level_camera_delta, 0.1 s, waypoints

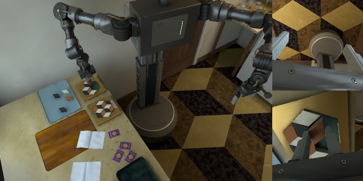R -357 1057 890, 0 100 0, 85 0 53, 29. L 580 902 611, 0 100 0, -94 0 -34, 110. Base. Camera 1108, -2 80 60, 100 2 0

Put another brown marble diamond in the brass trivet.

R500510500501499499489 L500500500 B501500500
